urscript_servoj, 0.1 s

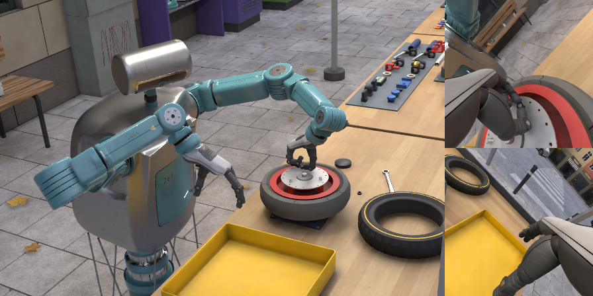R joints 151 66 -105 127 92 -84 61, 447 -262 265, 0 0 -100, 100 0 0, 96, tips 15 -12 123, 21 106 124, 4 106 125. L joints 116 21 -107 70 128 -113 -142, 492 181 118, 0 0 -100, 98 -19 0, 4, tips 18 -33 106, 18 -60 108, 7 -44 74. Torso joints 220. Base. Camera 1081 -1378 1020, -43 79 -44, 89 45 -8
servoj([2.6344, 1.1452, -1.8302, 2.2138, 1.6018, -1.4668, 1.0611]) # right
rq_move(0) # right
set_thumb([0.015, -0.012, 0.123]) # right
set_index([0.021, 0.106, 0.124]) # right
set_middle([0.004, 0.106, 0.125]) # right
servoj([2.0165, 0.3745, -1.8750, 1.2191, 2.2384, -1.9774, -2.4799]) # left
rq_move(243) # left
set_thumb([0.018, -0.033, 0.106]) # left
set_index([0.018, -0.060, 0.108]) # left
set_middle([0.007, -0.044, 0.074]) # left
set_torso([0.220])
set_base([0.000, 0.000, 0.0000])

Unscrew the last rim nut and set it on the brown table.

servoj([2.6334, 1.1444, -1.8308, 2.2141, 1.6011, -1.4663, 1.0620]) # right
servoj([2.0132, 0.4089, -1.8786, 1.2091, 2.3014, -1.9240, -2.3418]) # left
rq_move(244) # left
set_thumb([0.018, -0.031, 0.106]) # left
set_index([0.019, -0.057, 0.108]) # left
set_base([0.000, 0.000, -0.0001])
